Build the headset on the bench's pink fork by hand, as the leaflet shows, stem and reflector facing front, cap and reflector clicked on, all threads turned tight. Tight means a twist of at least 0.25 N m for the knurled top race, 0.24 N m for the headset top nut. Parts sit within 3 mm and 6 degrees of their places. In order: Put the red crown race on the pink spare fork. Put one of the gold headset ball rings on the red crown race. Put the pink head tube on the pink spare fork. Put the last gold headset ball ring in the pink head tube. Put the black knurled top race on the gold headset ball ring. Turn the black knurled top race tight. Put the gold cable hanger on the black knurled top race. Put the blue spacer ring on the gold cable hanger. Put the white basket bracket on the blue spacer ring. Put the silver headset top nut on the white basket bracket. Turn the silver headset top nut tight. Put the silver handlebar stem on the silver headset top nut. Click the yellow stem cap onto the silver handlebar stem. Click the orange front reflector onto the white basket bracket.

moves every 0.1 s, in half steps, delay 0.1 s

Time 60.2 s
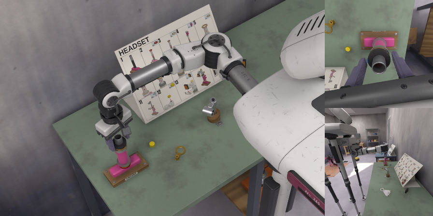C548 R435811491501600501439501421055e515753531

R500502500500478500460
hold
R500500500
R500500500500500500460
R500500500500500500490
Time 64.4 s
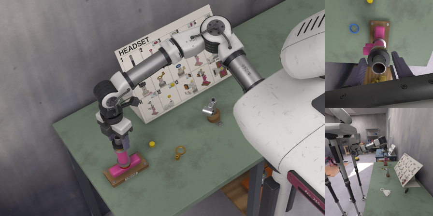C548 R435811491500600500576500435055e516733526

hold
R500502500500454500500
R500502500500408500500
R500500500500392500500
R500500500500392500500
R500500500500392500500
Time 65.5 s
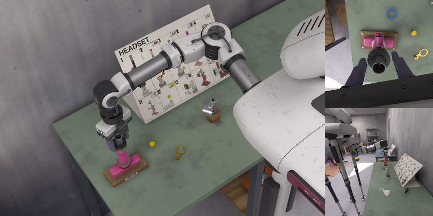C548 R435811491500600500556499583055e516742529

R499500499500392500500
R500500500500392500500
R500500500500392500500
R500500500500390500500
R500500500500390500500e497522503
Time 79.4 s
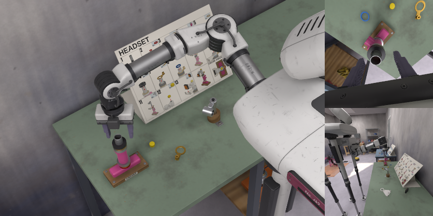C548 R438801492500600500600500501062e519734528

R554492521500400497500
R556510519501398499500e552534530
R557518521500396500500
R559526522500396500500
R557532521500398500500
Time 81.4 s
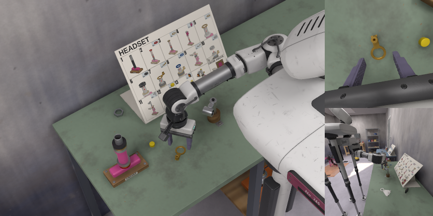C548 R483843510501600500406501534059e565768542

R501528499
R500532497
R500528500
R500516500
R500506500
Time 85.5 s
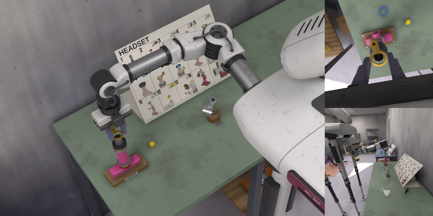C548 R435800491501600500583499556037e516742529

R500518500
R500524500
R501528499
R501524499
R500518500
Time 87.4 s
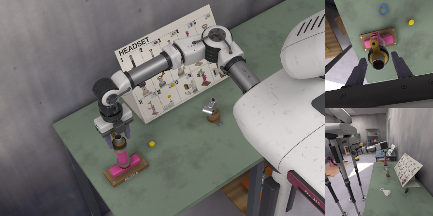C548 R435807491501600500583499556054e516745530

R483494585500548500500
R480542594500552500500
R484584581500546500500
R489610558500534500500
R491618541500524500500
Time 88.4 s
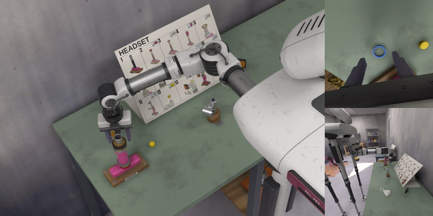C548 R430842517501600500600499507057e516763531

hold
R500500500
hold
R500502500
R503510497
R504518496
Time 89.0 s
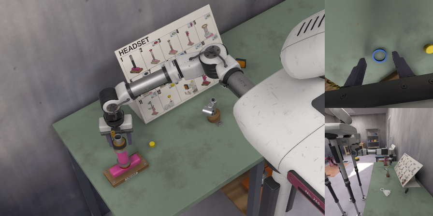C548 R430845517500600500600500507057e515765531

R501520499
R500518500
R500512500
hold
hold
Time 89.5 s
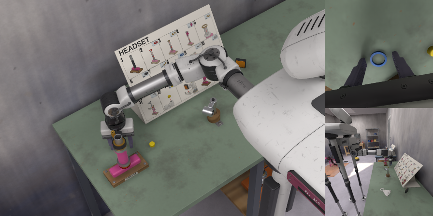C548 R430850517500600500600500507057e515767531

R500500500500500500460
R500500500500500500460
R500500500500500500460
R500500500500500500460
R500500500500500500462
hold
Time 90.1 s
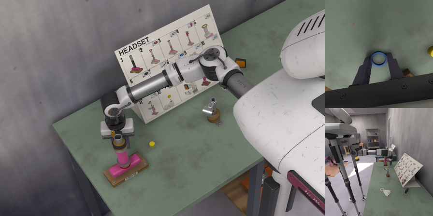C548 R430850517500600500600500507034e515767531

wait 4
R500476500
R500450500
R499418499
R500398497500498500500e510456504
R501384493500496500500
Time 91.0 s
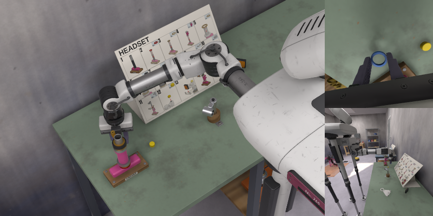C548 R430840517500600500600500507033e516761532

R504382487500492500500
R504382479499488499500
R505386469499484499500
R508394453501474499500
R512408437501464499500
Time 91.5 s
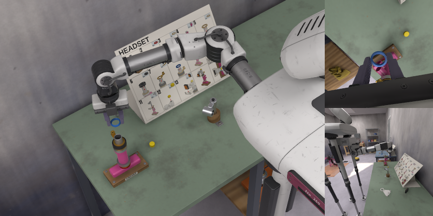C548 R431808512500600500599500516033e519746531

R515444420499452499500
R516482410499448499500
R511514433500462500500
R505530466500480500500
R502524489499492499500
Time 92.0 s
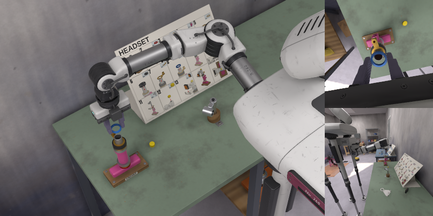C548 R435795494500600501586499551033e517739529

hold
hold
hold
R499504501
R499510501
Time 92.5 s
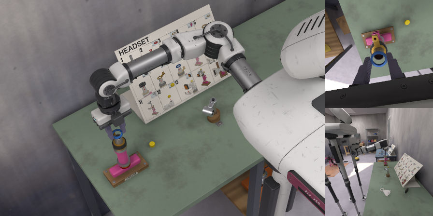C548 R435799491501600500583499556033e516741529

R499512501
R500514500
R500514500
R500516500
R500520500
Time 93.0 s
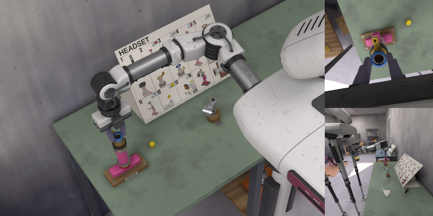C548 R435803491501600500583499556034e516743529

R500526500
R500524500
R500518500
hold
hold
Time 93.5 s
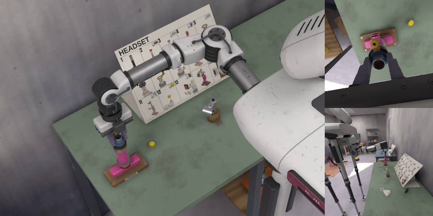C548 R435808491501600500583499556034e516745530

hold
R500502500500500500518
hold
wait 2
R500500500
hold
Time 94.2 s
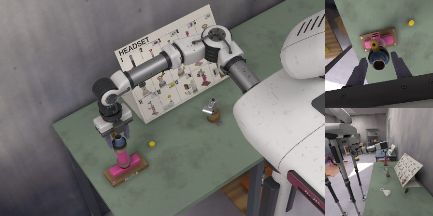C548 R435808491501600500583499556051e516745530

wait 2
R501476501500498500509
R511452505500494500500
R542440520500478500500
R575446534500462500500e576486527
R598464545499450501500
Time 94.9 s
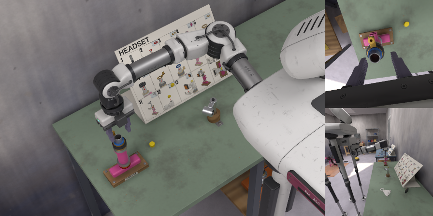C548 R439800493501600501578499562055e520741531

R610486549499444499500
R612502550499442499500
R612510550500442500500
R613516552500442500500
R613520552500442497500e623542503
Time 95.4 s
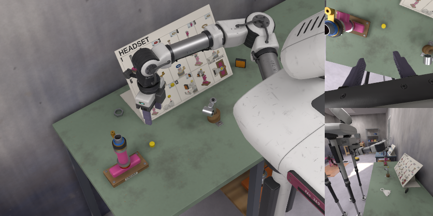C548 R468796507500600500537500593060e551744540

R611524552500442497500
R609528550500442500500
R609530550500442500500
R608532549501444499500
R608534549501444499500
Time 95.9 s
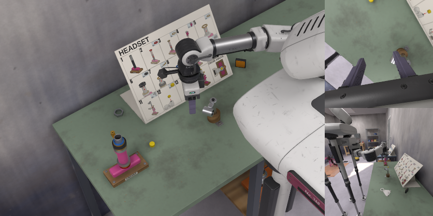C548 R498803522500600500484500599060e586756537

R608536549499444499500
R608538549499444499500
R608540549501444499500
R606542548501444499500e581538428
R603542548500444500500
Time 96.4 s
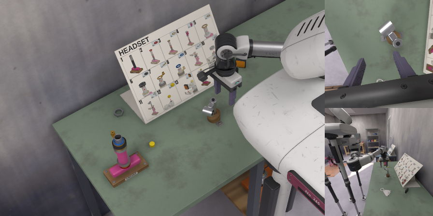C548 R527813536500600499436501577060e615766522

R603546548500444500500
R603548548501444499500
R602552546501446499500
R599556546501448499500
R593562544501450499500
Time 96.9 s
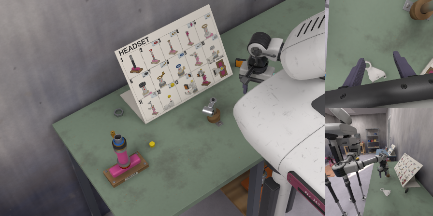C548 R555826549500600499406500535060e631774503

R583564537500456500500
R557556527500470500500e508522477
R530544515501482499500e504524484
R511524505e500512494
hold
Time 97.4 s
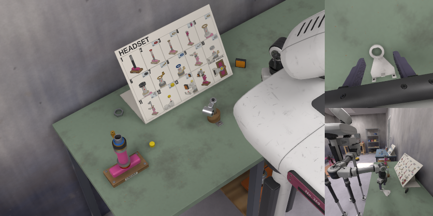C548 R573841558500600499400500502060e636779494

hold
hold
hold
R501514499
R503530494
R503538494
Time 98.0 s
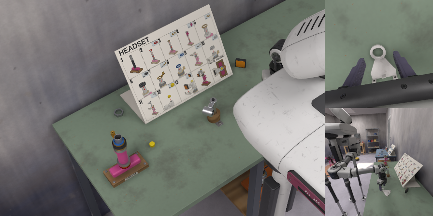C548 R574843558500600499400500502060e636780494

R501534499
R500520500
hold
hold
R500500500500500500460
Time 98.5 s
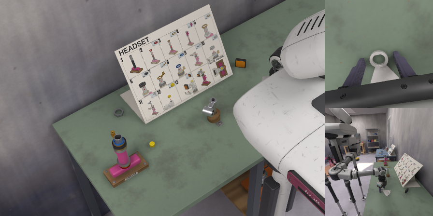C548 R574850557500600499400500502060e636783493

R500500500500500500460
R500500500500500500460
hold
R500500500500500500460
R500500500500500500490
R500500500500500500490
R500500500500500500490
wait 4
R500474500
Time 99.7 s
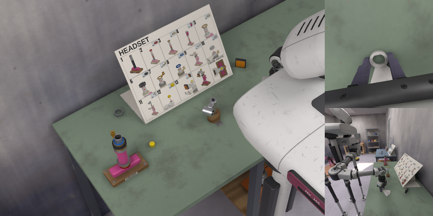C548 R574850557500600499400500502037e636783493

R496448499500502500500
R471428487500516500500e502474510
R444420475500530500500e494480521
R418424464500540500500
R405434458500548500500
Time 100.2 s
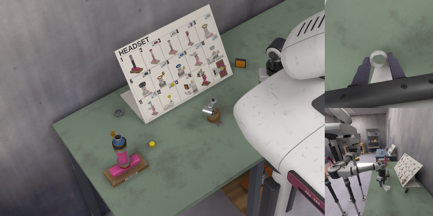C548 R568836554500600500401500513037e635778496

R398444454499552501500
R395450454499554501500
R394454452499556501500
R394454452500556500500e441462574
R394456452500556500500e429442576
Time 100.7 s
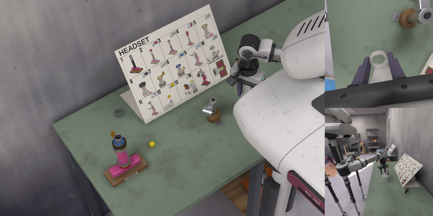C548 R544822543501600499416501554037e625772512

R392458451500556500500e422448575
R392462451499556501500
R391464452499556501500
R391464452501558501500
R390464451501558501500
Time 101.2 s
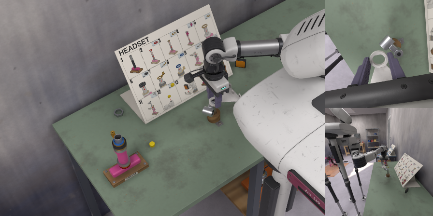C548 R512809528501600499459501591037e601760531

R391466450500558500500
R391468450500558500500
R390470451500558500500
R390472451500558500500
R390474451501558501500
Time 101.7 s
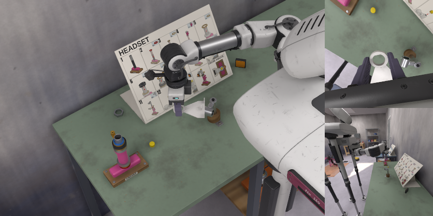C548 R482800513501600500512500599037e567747540

R388478450501558501500
R388480450499558501500
R388486450499558501500e379496474
R391496452501558501500e384504468
R400506455501554501500
